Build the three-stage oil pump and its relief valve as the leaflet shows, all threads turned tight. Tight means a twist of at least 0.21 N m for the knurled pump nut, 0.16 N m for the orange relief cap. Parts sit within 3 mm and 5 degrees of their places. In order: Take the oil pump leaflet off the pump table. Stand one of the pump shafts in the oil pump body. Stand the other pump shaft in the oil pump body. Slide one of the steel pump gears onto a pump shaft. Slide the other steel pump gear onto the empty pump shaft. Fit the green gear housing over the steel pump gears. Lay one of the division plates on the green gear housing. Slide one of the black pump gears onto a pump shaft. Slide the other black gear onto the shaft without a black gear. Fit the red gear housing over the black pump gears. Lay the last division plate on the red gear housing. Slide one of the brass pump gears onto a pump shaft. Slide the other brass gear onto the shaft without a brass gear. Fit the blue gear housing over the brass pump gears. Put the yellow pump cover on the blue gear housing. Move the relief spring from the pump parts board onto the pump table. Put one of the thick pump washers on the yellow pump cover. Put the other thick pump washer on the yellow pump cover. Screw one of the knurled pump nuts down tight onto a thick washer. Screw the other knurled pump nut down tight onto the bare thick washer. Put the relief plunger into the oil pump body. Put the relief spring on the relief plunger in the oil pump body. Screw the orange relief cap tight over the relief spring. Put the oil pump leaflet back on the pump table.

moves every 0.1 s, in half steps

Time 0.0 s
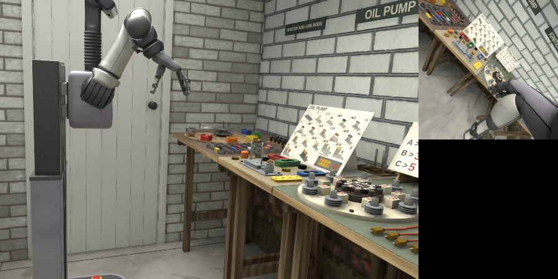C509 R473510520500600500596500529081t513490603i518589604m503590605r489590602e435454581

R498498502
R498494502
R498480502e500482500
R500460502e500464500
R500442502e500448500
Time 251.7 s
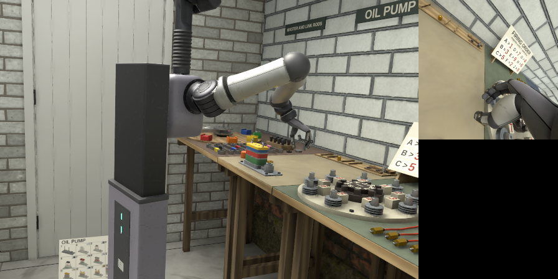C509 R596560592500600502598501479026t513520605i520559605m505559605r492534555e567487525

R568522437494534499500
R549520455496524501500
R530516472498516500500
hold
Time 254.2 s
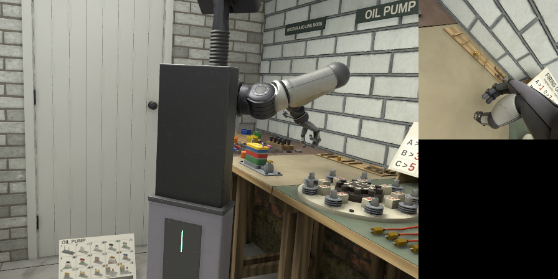C509 R615564636500600500599500514027t513520605i520559605m505559605r492534555e611490565

hold
hold
hold
hold
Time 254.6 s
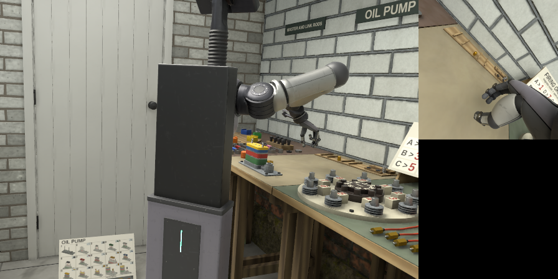C509 R615564635500600500599500514027t513520605i520559605m505559605r492534555e611490564

hold
hold
hold
hold
hold
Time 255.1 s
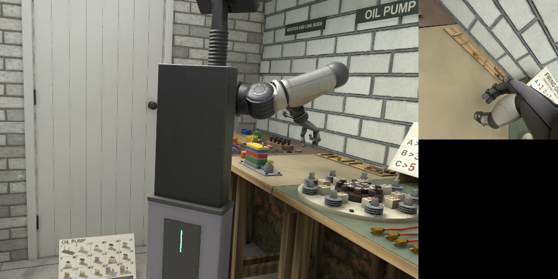C509 R615564635500600500599500514027t513520605i520559605m505559605r492534555e611490564

R514490498
R533484494
R569486490
R601494484
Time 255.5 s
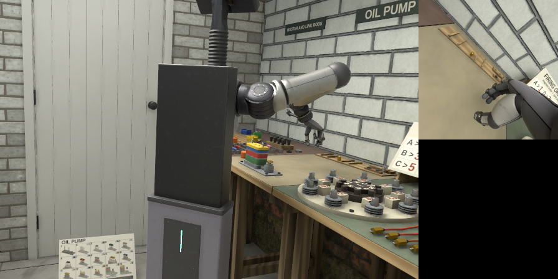C509 R621562634500600500599500514027t513520605i520559605m505559605r492534555e611490562

R626506480
R638514478e516536463
R644518477
R646520476
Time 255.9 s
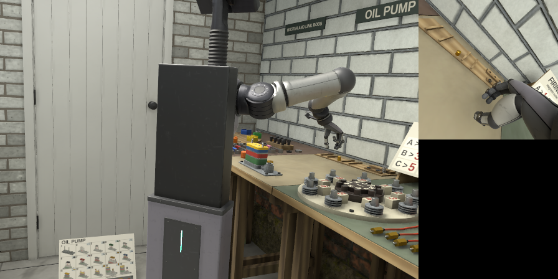C509 R642564632499600500599501514027t513520605i520559605m505559605r492534555e614495556

R646520476
R646520476
R646520476
R645520479
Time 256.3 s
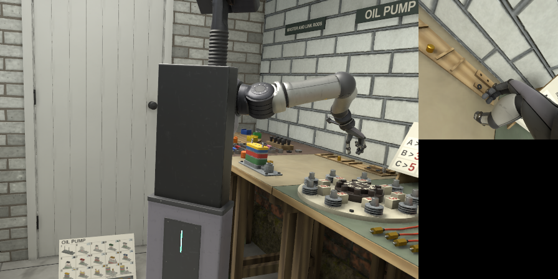C509 R665568628499600500599501514027t513520605i520559605m505559605r492534555e615498557

R645520479
R641520479
R627520482
R609520485
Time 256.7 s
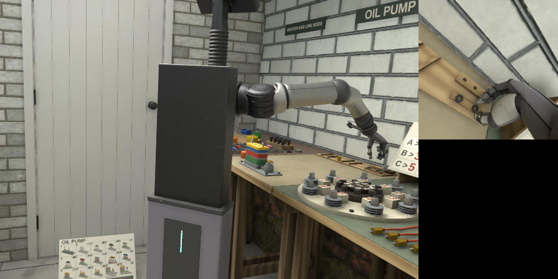C509 R684571625499600500599501514027t513520605i520559605m505559605r492534555e614504566

R578520490
R548520494
R524514496
hold
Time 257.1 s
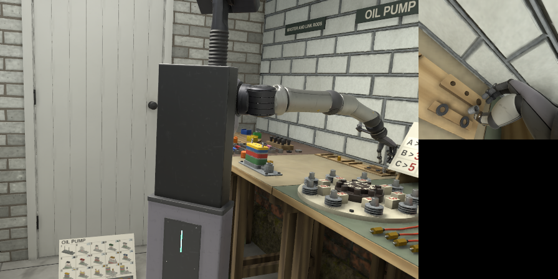C509 R695575624499600500599501514027t513520605i520559605m505559605r492534555e612514576

R502502498500500498500
hold
hold
hold
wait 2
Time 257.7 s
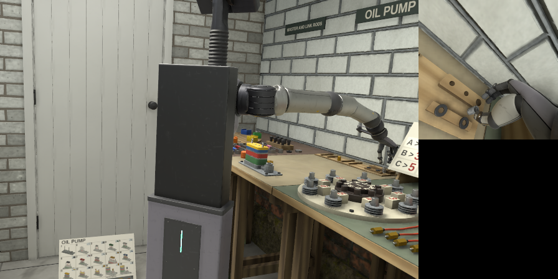C509 R695575624500600500599500515027t513520605i520559605m505559605r492534555e612515577

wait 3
R495496497
hold
hold
R496496499
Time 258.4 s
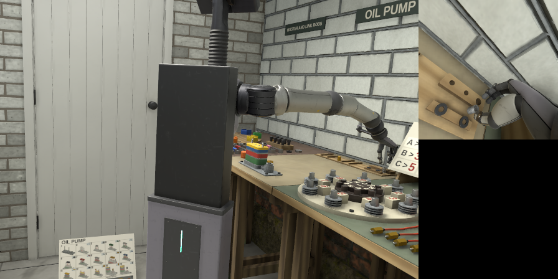C509 R695575624500600500599500515027t513520605i520559605m505559605r492534555e612515576

hold
hold
hold
R496512499
R496526499
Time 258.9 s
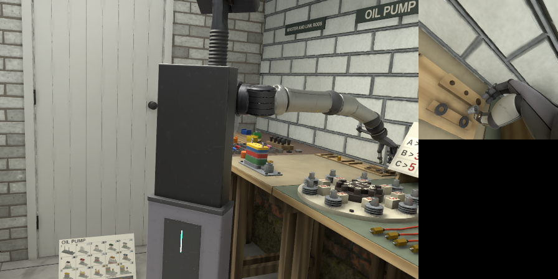C509 R695575624500600500599500515027t513520605i520559605m505559605r492534555e612515576

R495536497
R498534498
R497522496
hold
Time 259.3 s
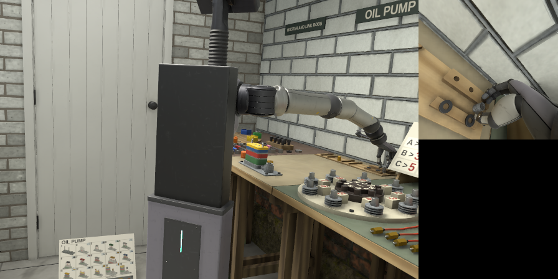C509 R695581624500600500599500515027t513520605i520559605m505559605r492534555e612518577

hold
hold
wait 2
Rt500506500i500494500m500495500
hold
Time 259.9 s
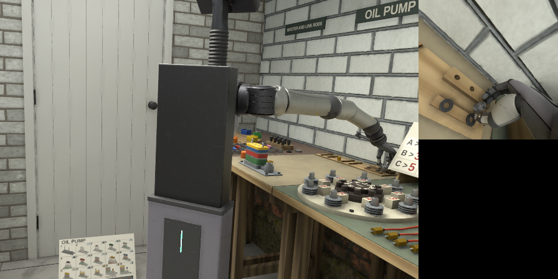C509 R695581623500600500599500515025t513521605i520558606m505558605r492534555e612518577

Rt500506500i500494500m500494500
Rt500505500i500494500m500494500
Rt500505500i500494500m500494500
Rt500505500i500495500m500494500
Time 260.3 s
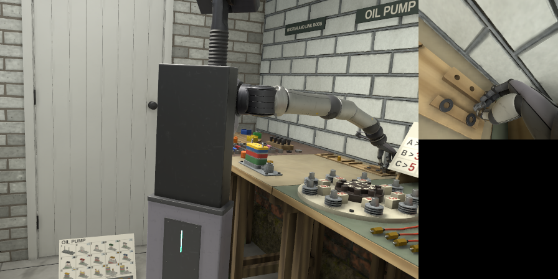C509 R695581623500600500599500515011t513527605i520551606m505551606r492534555e612518577

Rt500504498i499498499m500499499
Rt501509497i499496498m500498498r500500498
R496490501
R496474501t501510497i499494498m500496498r500500497
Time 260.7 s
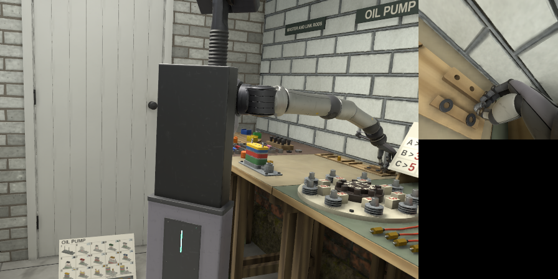C509 R695581623500600500599500515009t513528605i520550606m506550605r492534554e612518577

R484462499
R459460497r500500498e517436436
R434466493500498500500r500500498
R409474490500496500500
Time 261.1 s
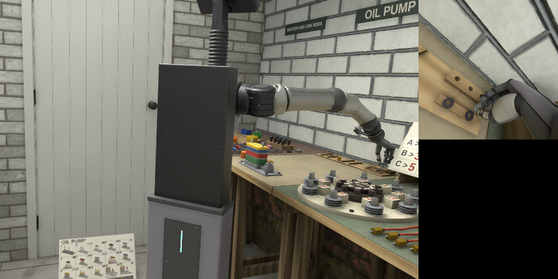C509 R691576623500600499599500514009t513529604i520550606m506550605r492534551e614510570

R382484488502492500500r500500498
R358494488502490502500
R342500489502490502500r500501498
R335504488500490500500e502504404
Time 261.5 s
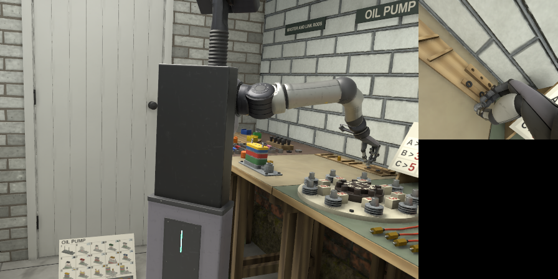C509 R672574621500600500598500518009t513529604i520550606m506550605r492534549e616502554

R335504488500490500500
R335504488500490500500t502509497r500501498
R337504488500490500500
R337506488500490502500
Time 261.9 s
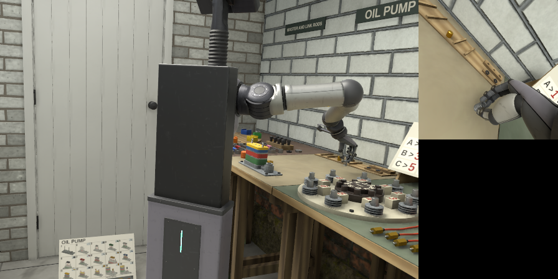C509 R647575619501600501597499523009t513529604i520550606m506550605r492536547e616505542

R337506486498488502500
R345508486498490502500
R360510488498490500500
R388516489
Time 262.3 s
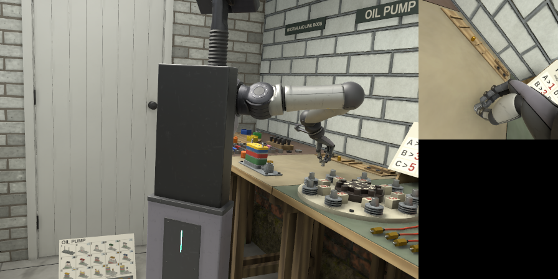C509 R626576617500600500596499528009t513529604i520550606m506550605r492536547e615506540

R424520493
R455520496500498502500
hold
R490508500
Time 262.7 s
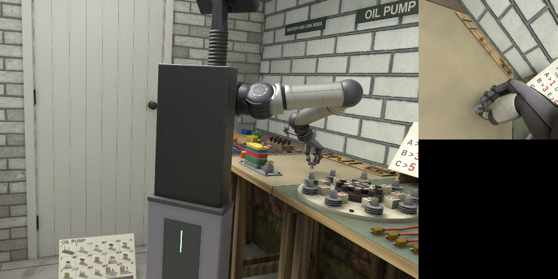C509 R614579616500600500595500530009t513529604i520550606m506550605r492536547e616505543

hold
hold
hold
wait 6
R500498502
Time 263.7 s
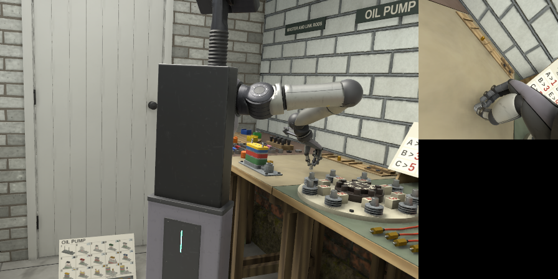C509 R614580616500600500595500530009t513529604i520550606m506550605r492536547e616505544

R500500502
hold
hold
hold
R500504500505500507500
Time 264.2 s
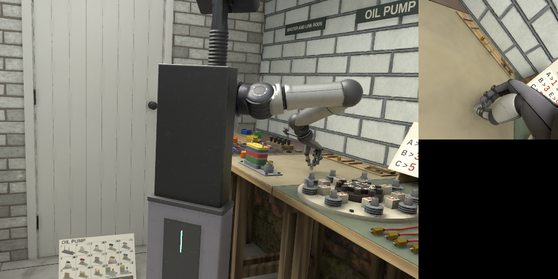C509 R614580616500600500595500530009t513529604i520550606m506550605r492536547e616504544

R502510500509498517500
R504514499
R502514500
R500510500
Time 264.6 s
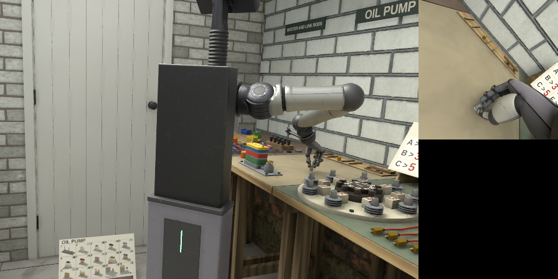C509 R615582616493600504595506531009t513529604i520550606m506550605r492536547e616508540

R498506500500500502500
hold
hold
hold
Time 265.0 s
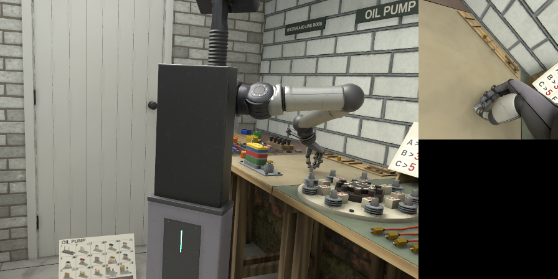C509 R615583616492600504595506531009t513529604i520550606m506549605r492536547e616508539

hold
Rt502507498i499495498m499498499
Rt501502500i500498500m500499500
Rt500499500i500501500m500501500
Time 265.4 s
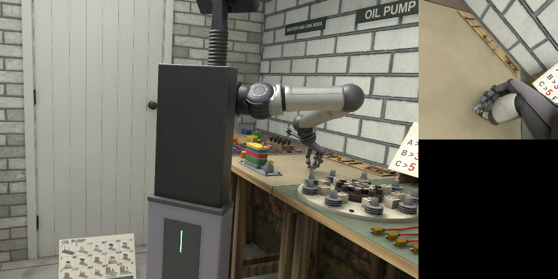C509 R615583616492600504595506531009t513528604i521550606m505549605r492536547e616508539

Rt500498500i500502500m501503500
Rt500497500i500504500m500504500
Rt500496500i500505500m500505500
Rt500492500i500509500m500508500r500499504
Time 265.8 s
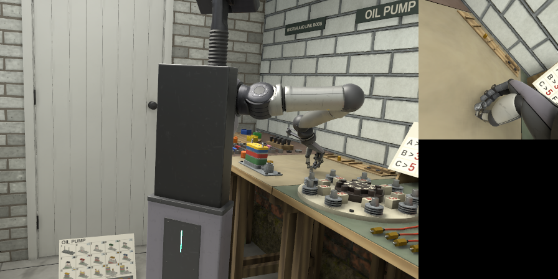C509 R615583616492600504595507531017t513525605i521554606m506553605r492536547e616508539

Ri499507500
Rr500499505
Rr500499505
Rr500499504
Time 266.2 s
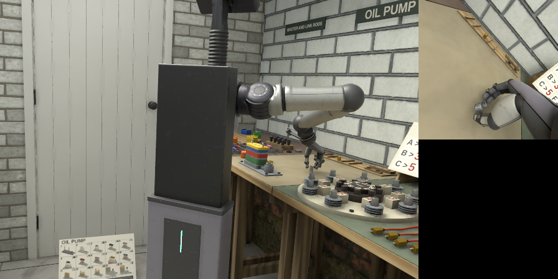C509 R615583616492600504595507531030t513518605i520561606m506560605r492534552e616508539

Rr500500503
Rm499501501
hold
R498496500
R502484502
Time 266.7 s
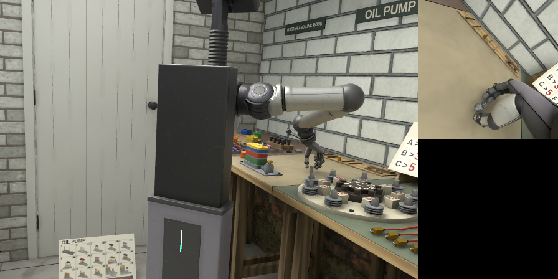C509 R615583616492600504595507531031t513518605i520561606m505561606r492534555e616508539

R513468502
R546458506500500498500
R579458509
R610468511499498496500
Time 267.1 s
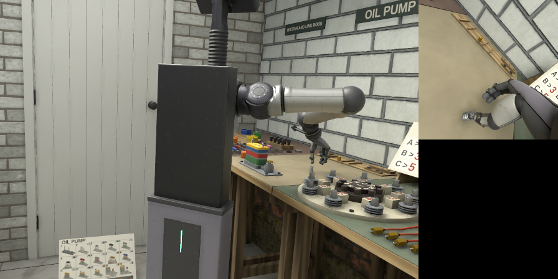C509 R622577617492600504595506531031t513518605i520561606m505561606r492534555e615510536

R628482512497498496500
R636492513497498494500
R640496512497498494500
R641498514499498492500e505472540
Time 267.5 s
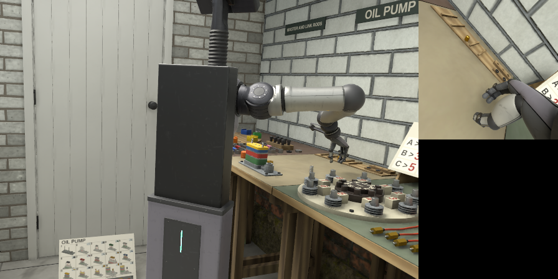C509 R643576619494600502595505532031t513518605i520561606m505561606r492534555e615508537

R641498514499498492500e505472552
R641500514
R641500514499498494500
R641500514499498494500
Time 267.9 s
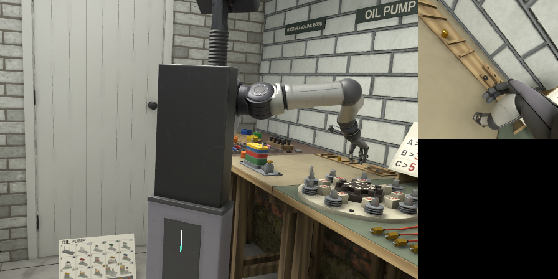C509 R662577620496600501594503533031t513518605i520561606m505561606r492534555e616504546

R636502513499498492500
R622504513499498492500
R601506511
R572510508
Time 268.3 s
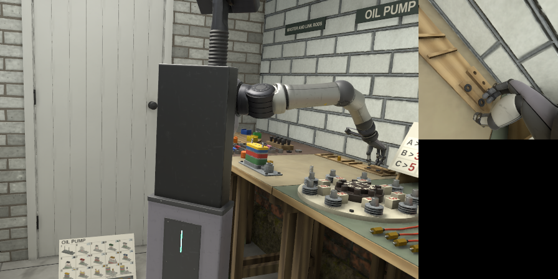C509 R684578623499600500594501534031t513518605i520561606m505561606r492534555e616505560

R545512504499498496500
R523510502
hold
hold
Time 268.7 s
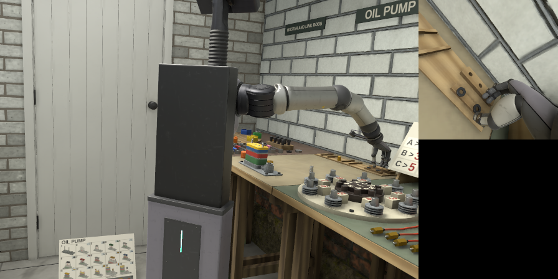C509 R688579623500600500594500535031t513518605i520561606m505561606r492534555e615509566

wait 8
R498496498
hold
hold
hold
R497508496
R497518496500502500500
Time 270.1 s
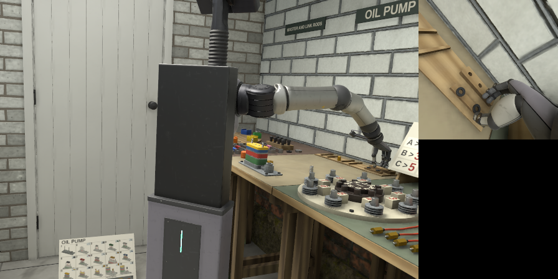C509 R688579623501600500594500535031t513518605i520561606m505561606r492534555e615509566

R497524496
R498522498
R498514498
R496508499
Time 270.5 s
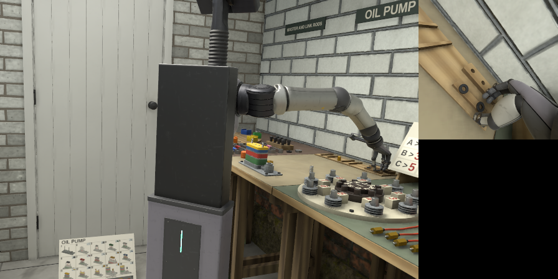C509 R688583623500600499594500534031t513518605i520561606m505561606r492534555e615511567

R496502499502500500500
hold
hold
R498498500500500500500
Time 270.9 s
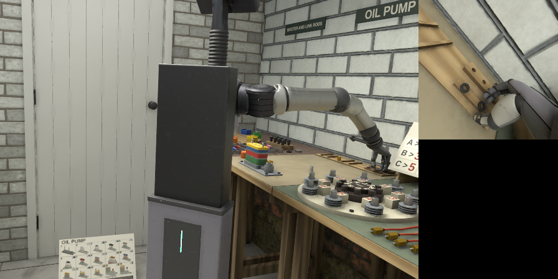C509 R688584623500600500594500534031t513518605i520561606m505561606r492534555e615511567

hold
hold
hold
Rt500505500i500494500m500495500
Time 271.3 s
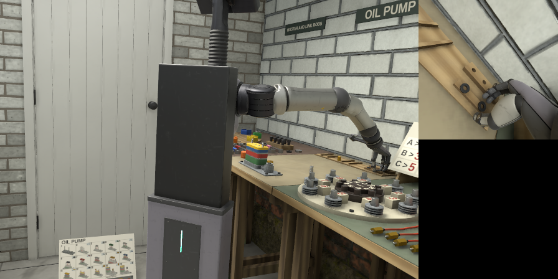C509 R688584623500600500594500534030t513518605i520561606m505561606r492534555e615511567

Ri500493500m500494500
Rt499505500i500493500m500494500
Rt499505500i500494500m500494500
hold
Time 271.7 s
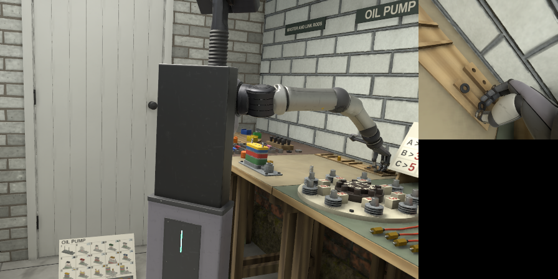C509 R688584623500600500594500534017t513524605i520553606m505554606r492534555e615511567

Rt500505500m500497499
Rt501503499i500497499
Rt501507498i499495498m500497498r500500498
R496494499
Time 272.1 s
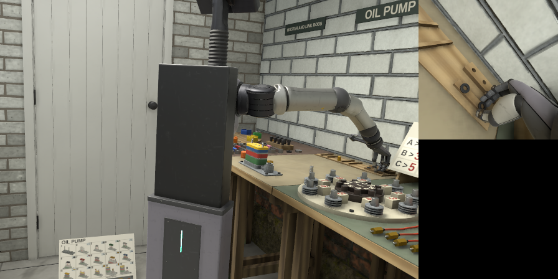C509 R688584623500600500594500534013t512525605i520551606m505551605r492534554e615511567

R490482500t501509497i499494498m500495498r500500497
R478468500500498500500m500496499
R444458504500496500500i499494498r500500498e505458448
R408454508500492500500t501509498m500496499r500500498
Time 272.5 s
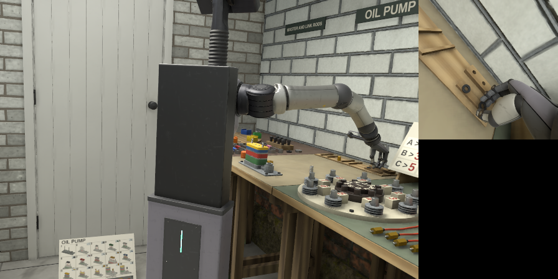C509 R684580623500600500594500535013t512526604i520551605m505551605r492534552e615508564

R378456511500488500500r500500498
R360460514500486500500t501510497i499493498r500500498
R351466516500486500500t501511497m500495498r500500498e498486421
R347468517500486500500t501512497r500501498e498498433
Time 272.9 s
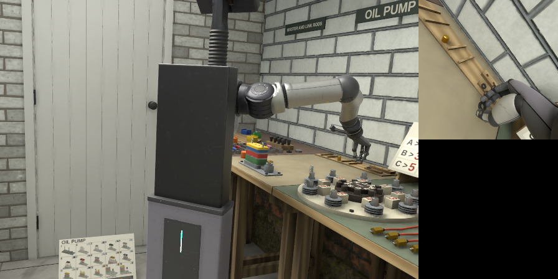C509 R663574625500600500591500541012t512526604i520550605m505551605r492534549e616501551

R347470517500484500500r500501498e497500446
R347468517500484500500e497500460
R347470517500484500500r500501499
R348470514500486500500
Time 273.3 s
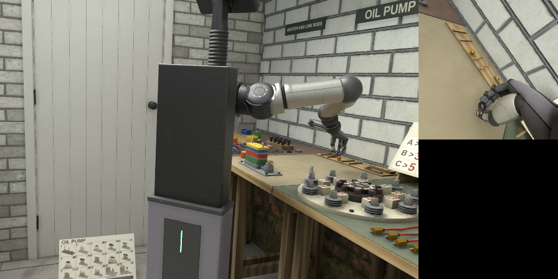C509 R640570627501600500587499549012t512526604i520550605m505551605r492536547e615501544

R348470514500486502500
R348470514500486502500t502510497m500496498
R349470516500484502500
R349472516500484500500
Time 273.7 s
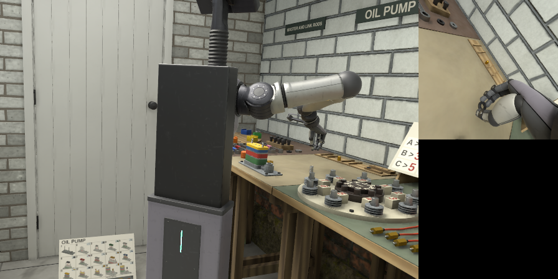C509 R617565630500600501583499555012t513526604i520550605m505550605r492536547e615498545

R350472514498486500500
R350472514498486500500t501512497e483448566
R348472514498486500500
R348472514500484500500i498493498
